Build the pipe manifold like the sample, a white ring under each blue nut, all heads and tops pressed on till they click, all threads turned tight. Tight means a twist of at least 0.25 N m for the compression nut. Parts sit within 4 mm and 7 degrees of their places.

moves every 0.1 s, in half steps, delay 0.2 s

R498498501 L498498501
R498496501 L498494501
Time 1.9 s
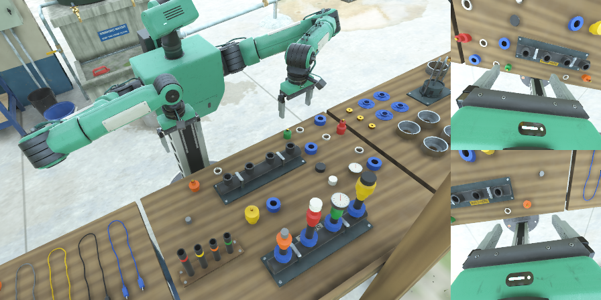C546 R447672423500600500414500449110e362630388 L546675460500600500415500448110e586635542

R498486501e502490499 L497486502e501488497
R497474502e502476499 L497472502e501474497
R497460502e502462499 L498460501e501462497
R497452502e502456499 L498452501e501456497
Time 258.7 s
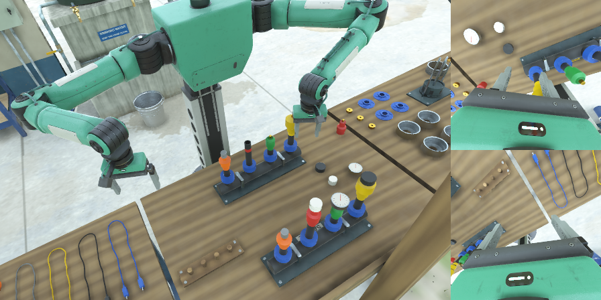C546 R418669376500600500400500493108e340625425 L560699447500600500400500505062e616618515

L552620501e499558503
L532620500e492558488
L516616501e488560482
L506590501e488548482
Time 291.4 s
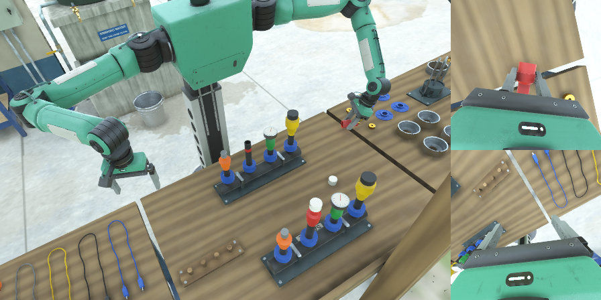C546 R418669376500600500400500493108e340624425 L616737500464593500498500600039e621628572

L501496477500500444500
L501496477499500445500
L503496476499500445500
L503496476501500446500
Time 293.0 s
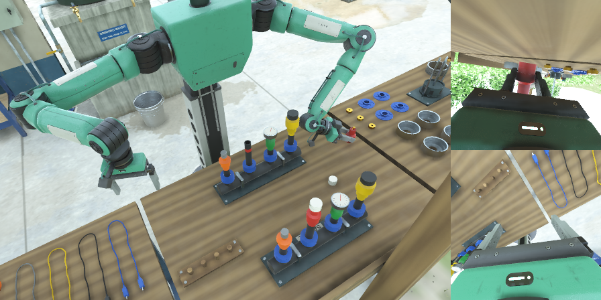C546 R418669375500600500400500493108e340624425 L615734479590544502498500600039e616649526

hold
L498500501
hold
hold
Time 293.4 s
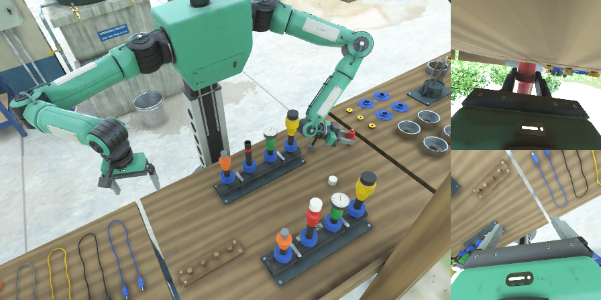C546 R418669375500600500400500493108e340624425 L615737478592539501498501600039e614652524

L501498502502500499500
L502500503
L502504503
L502508503
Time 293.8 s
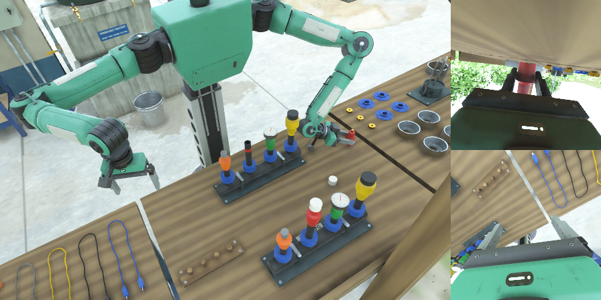C546 R418669375500600500400500493108e340624425 L615737478592539502498500600039e614652523

L501508502
L501508502
L501508502
L501506502
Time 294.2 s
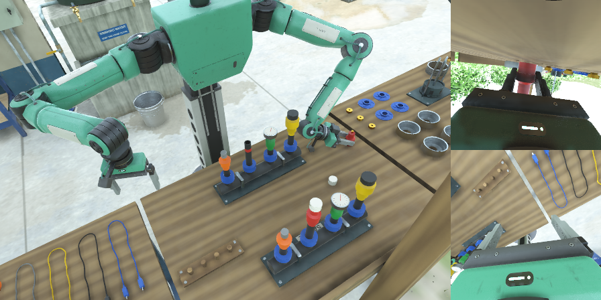C546 R418669375500600500400500493108e340624425 L616739478592539502498500600039e614653523

L499506503e496502491
L499508503
L499498503
hold
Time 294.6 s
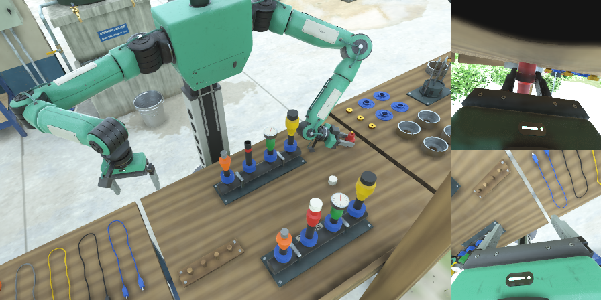C546 R418669375500600500400500493108e340624425 L616740478592538502498500600039e613654522

hold
hold
hold
hold
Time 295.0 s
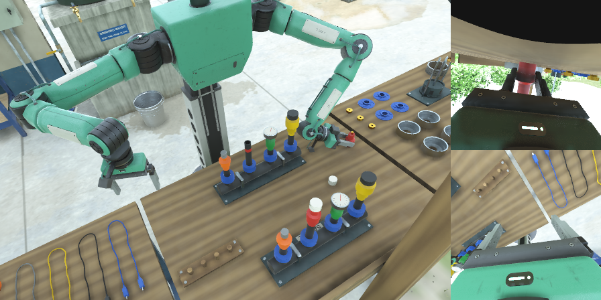C546 R418669375500600500400500493108e340625425 L616740478592539502498500600039e613654522

L501498502500500500515
hold
hold
L499500503
hold
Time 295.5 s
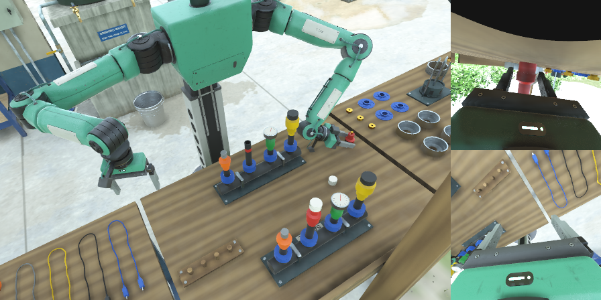C546 R418669375500600500400500493108e340624425 L616740478592539502498500600054e613653522

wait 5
L501500504
hold
hold
hold
L501476502
L501452502
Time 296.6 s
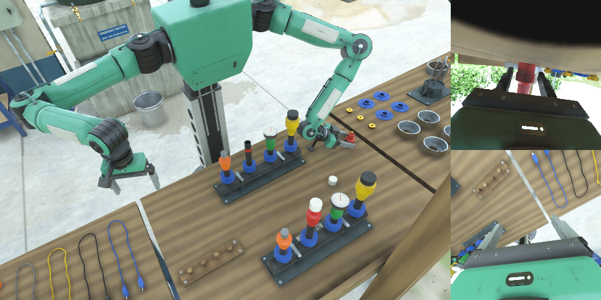C546 R418669375500600500400500493108e340624425 L616740479592539502498500600054e613654522

L499424503498498501500
L499412503499496506503
L498432504497488524500
L496466505498482543500
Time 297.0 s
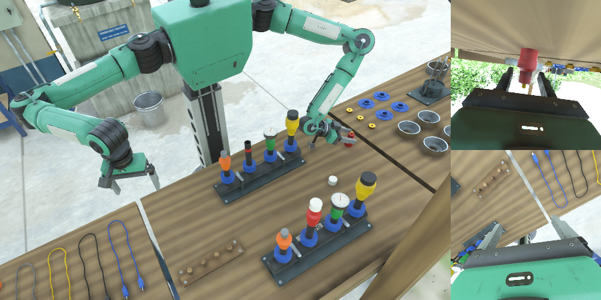C546 R418669375500600500400500493108e340624425 L616731478592539502498500600054e616648525

L495486506495478549500
L495490506494478548500
L493492505493480543500
L495492503492482537503
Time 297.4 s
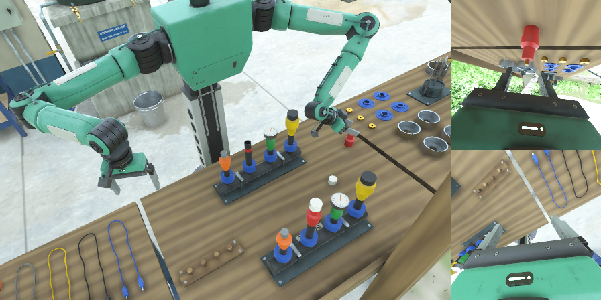C546 R418669375500600500400500493108e340624425 L615722479578561511486500599057e620639536

L497492502491484533500
L498494504490486528500
L499496503493488525500
L498496501493490522500e502486518
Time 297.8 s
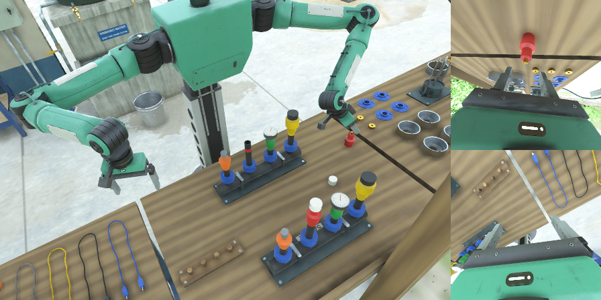C546 R418669375500600500400500493108e340624425 L614720480556582516473500596060e622636545

L500496500492490520500
L501496502492490520500
L502498503494492519500
L501498502492492520500
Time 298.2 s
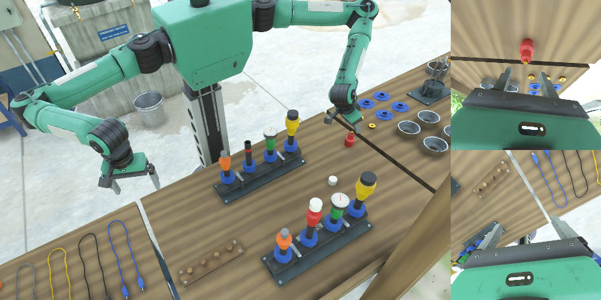C546 R418669375500600500400500493108e340625425 L614720479540591514465500594060e623633551

L501500502492490520500
L503500501491490518500
L503502501491490518500
L501504502491492518500
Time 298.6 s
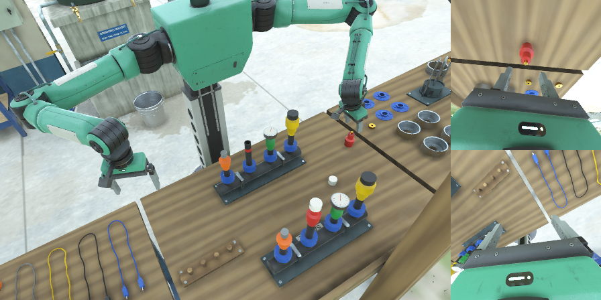C546 R418669376500600500400500493108e340625425 L614720479525596511459500591060e623632557

L498508501489490520500
L497510499489490520500
L497512499491492518500
L497514499493492515500
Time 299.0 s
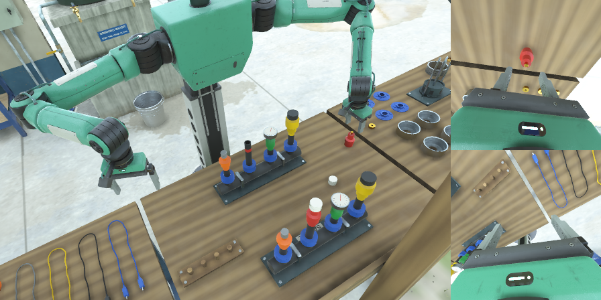C546 R418669375500600500400500493108e340625425 L614721479511599506452500588060e623632562

L498510501496496508500
L498502501497498502500
L498498501
hold
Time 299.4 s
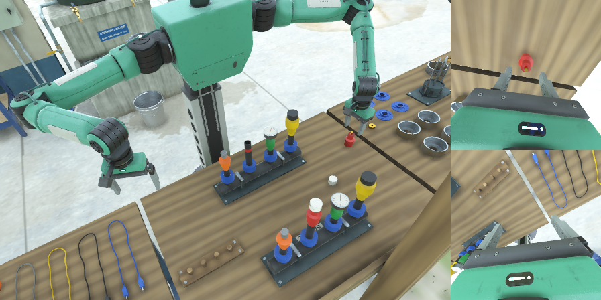C546 R418669376500600500400500493108e340625425 L614724479500600501448499585060e622633564

L499502503
L497512502
L496526501
L496538501
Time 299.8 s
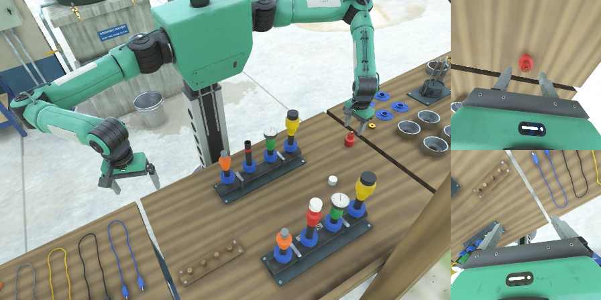C546 R418669376500600500400500493108e340625425 L614724479500600500448500585060e622633564

L497546502
L498548501
L498548501
L499542503e500510478
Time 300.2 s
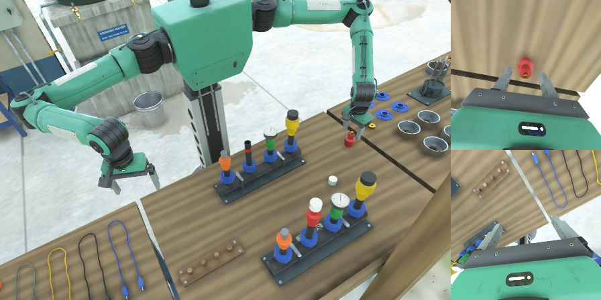C546 R418669375500600500400500493108e340625425 L613732479500600500448500585060e622636562

L499534503e499510481
L500516500
hold
hold
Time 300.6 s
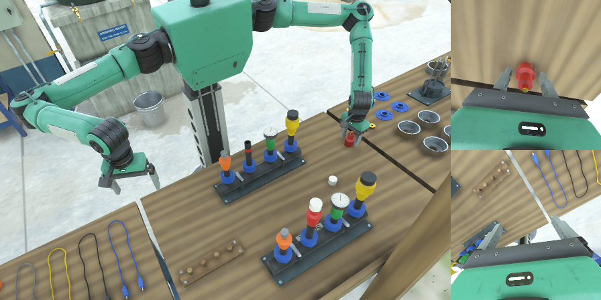C546 R418669376500600500400500493108e340624425 L613740479500600500448500585060e622639558

L498498501500500500470
hold
hold
hold
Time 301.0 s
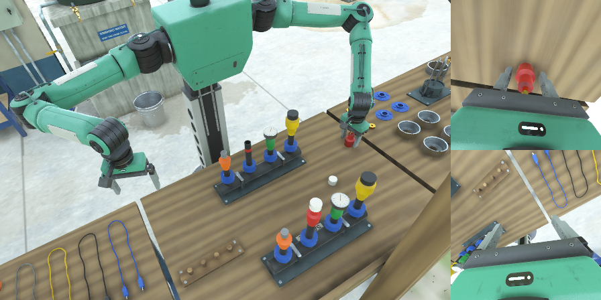C546 R418669376500600500400500493108e340624425 L613742479500600500448500585058e622639558

hold
hold
L499476503
L498450501
L494418499500496500500
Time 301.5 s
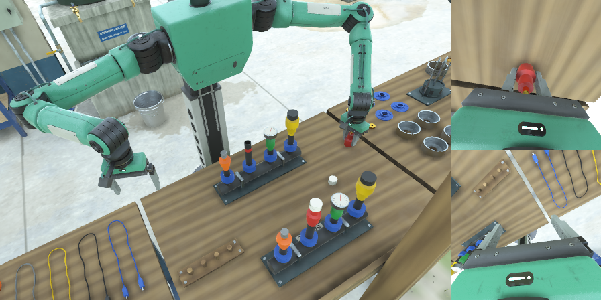C546 R418669376500600500400500493108e340624425 L613742479500600501448500585038e622639558

L486394497500494500500
L474380494500492500500
L462378490500492500500e503464508
L450384484501490502500e503470491
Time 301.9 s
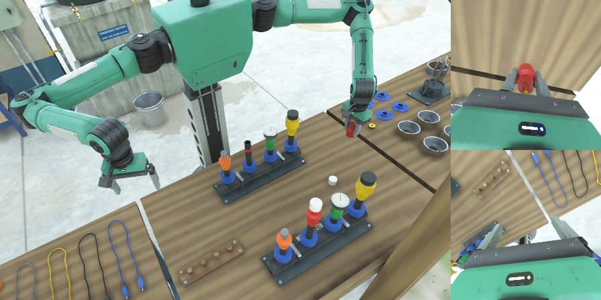C546 R418669376500600500400500493108e340624425 L611723478500600500445500584038e622634563

L438390477501490502500e503476473
L426400473500490500500e504476461
L415406471500490500500
L405418468501488502500
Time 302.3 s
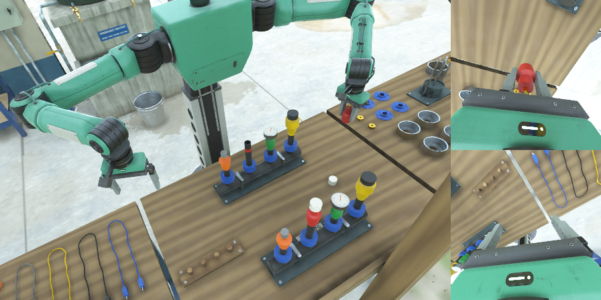C546 R418669376500600500400500493108e340624425 L600699474500600500439500579038e623628563

L400426464501488502500
L396436462500488500500
Re502500496 L392442463500488500500e491478399
L386450462500488500500e483476388
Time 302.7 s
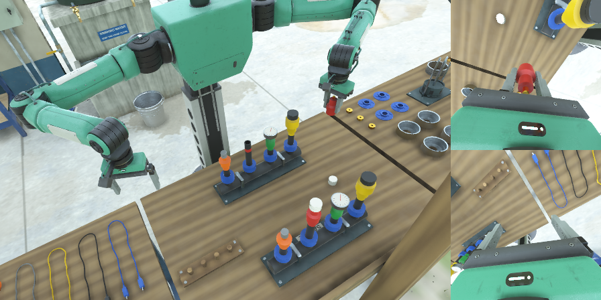C546 R418669376500600500400500493108e340624425 L580682466500600500433500574038e623624550

L385456460500488500500e474478382
L385460460499486503500e464478381
L385464460499486503500e459480385
Re504502495 L385462460498488501500e448476383
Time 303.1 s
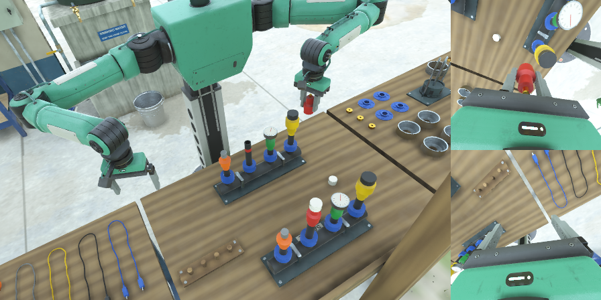C546 R418669375500600500400500493108e340624425 L556672457501600500426500567038e620619527

L385464460500490500500e441474386
L383468461500490500500e431476390
L382470460498490501500e423478395
L385488460498490501500e418490401
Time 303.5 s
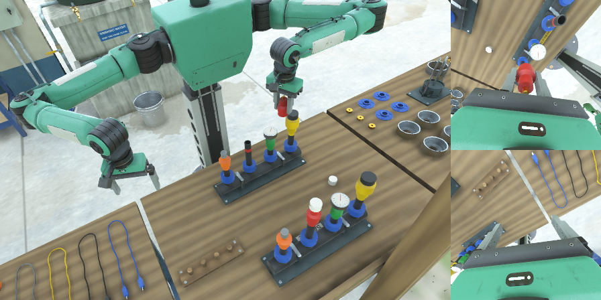C546 R418669375500600500400500493108e340625425 L531664447501600501420500561038e609613502

L395508463499492503500e419500415
L417540472499494503500
L447564483498496501500
L475566495498496501500
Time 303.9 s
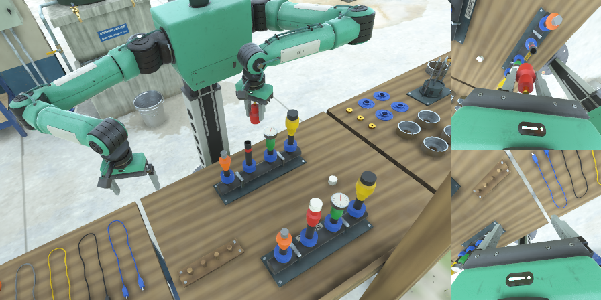C546 R418669375500600500400500493108e340625425 L507664438500600501417500555038e592610481

L494552502
L501528504
hold
hold
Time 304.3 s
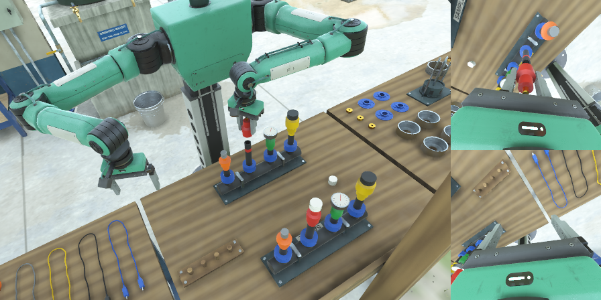C546 R418669375500600500400500493108e340625425 L502676437500600500415500553038e586617475

hold
L499516503
L498532501
L498538501
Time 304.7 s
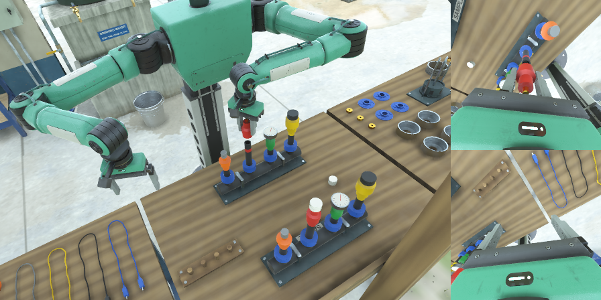C546 R418669375500600500400500493108e340625425 L502677437500600500415500553038e586618475

L498534501
L499530503
L501524504
L502512503
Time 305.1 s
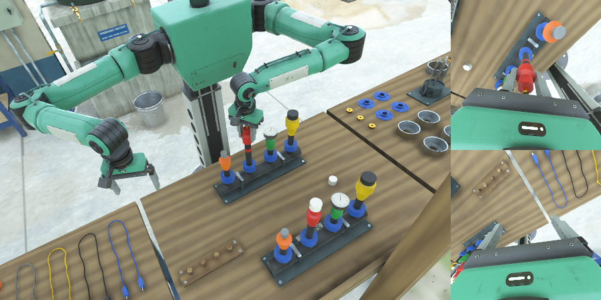C546 R418669375500600500400500493108e340625425 L501685436500600500415500553038e586622474

hold
hold
hold
L499510503
L501520504
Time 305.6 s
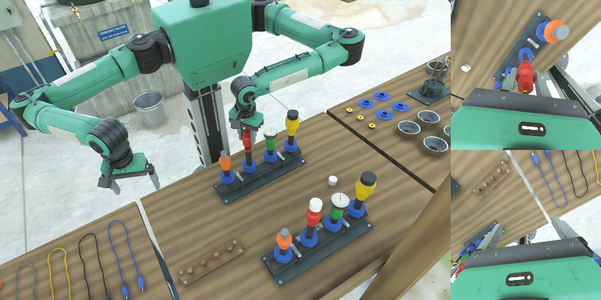C546 R418669375500600500400500493108e340625425 L501688436500600500415500553038e586624474

L501526504
L502528503e500510500
L501534504
L499534503
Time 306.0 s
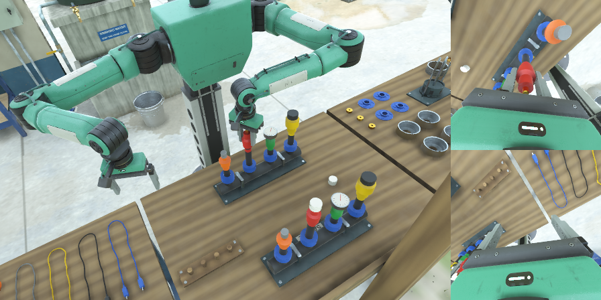C546 R418669376500600500400500493108e340625425 L501690436500600500415500553038e585625474

L501534504
L502534503
hold
hold
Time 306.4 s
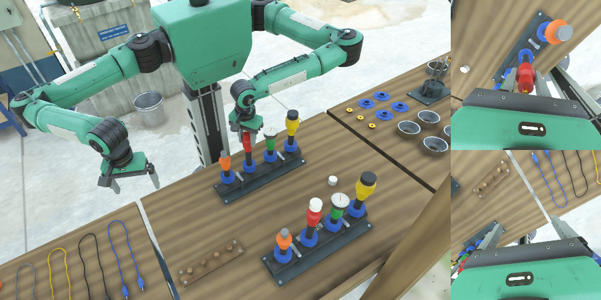C546 R418669376500600500400500493108e340625425 L501691436501600499415501553038e585625474

L501516504
L499502503500500500500
L499498503
L501498504500500500518
hold
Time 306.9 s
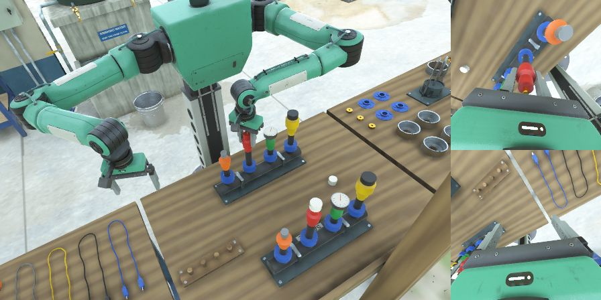C546 R418669375500600500400500493108e340625425 L501691436501600500415501553038e585625474

hold
hold
hold
hold
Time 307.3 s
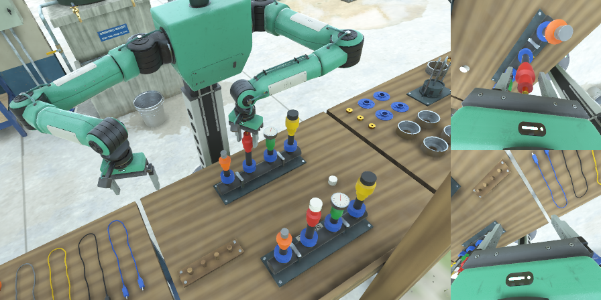C546 R418669375500600500400500493108e340625425 L501691436501600500415501553056e585625474

hold
hold
hold
L501478502
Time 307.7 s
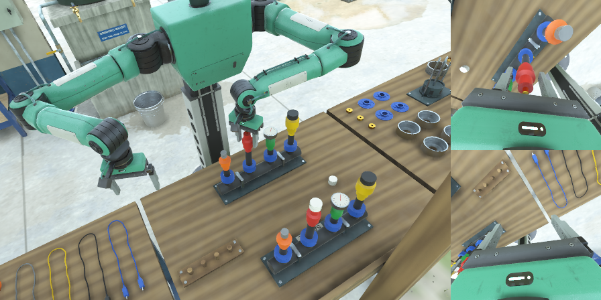C546 R418669375500600500400500493108e340625425 L501691436501600500415501553056e585625474

L501454502
L499424503
L502408503
L514414503e510448510
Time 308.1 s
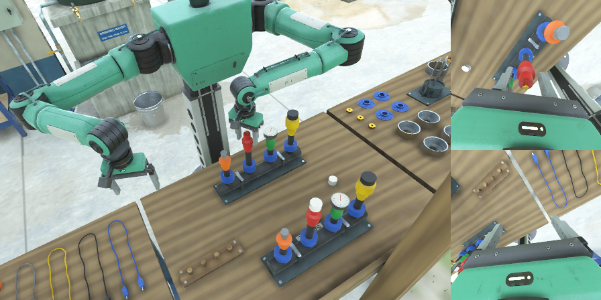C546 R418669375500600500400500493108e340625425 L501686436501600500415501553056e585623474

L527440501500498500500e516464516
L551480496500496500500
L576518494500494500500
L593550494500494500500
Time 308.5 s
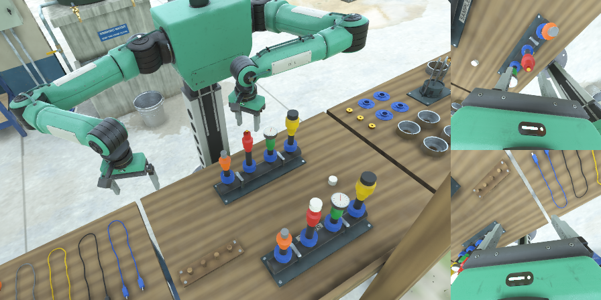C546 R418669375500600500400500493108e340625425 L504670436501600500415501553056e587613476

L598568494500494500497
L596578492500492500500
L596578492500490500500e545540554
L596578492500490500500e537534550
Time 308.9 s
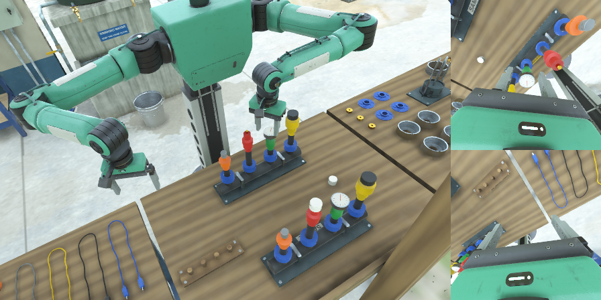C546 R418669375500600500400500493108e340625425 L522678434500600500413500549053e598619486

L596578492499490498500
L596578492499490498500
L599578492498490501500
L599578492498490501500
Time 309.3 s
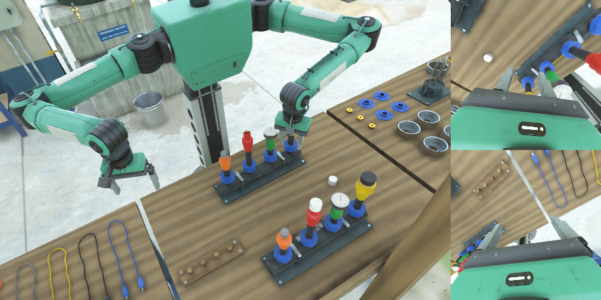C546 R418669375500600500400500493108e340624425 L542696432500600500410500543053e607627497

L598578491500490500500
L595576490499492498500e508526522
L594578491499492498500
L585582493499492498500
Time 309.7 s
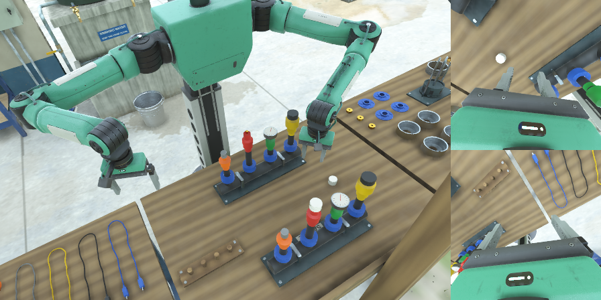C546 R418669375500600500400500493108e340624425 L563713430500600500407499536053e611636506

L568584497500494500500
L540570499
L517550500497498499500
L503526501
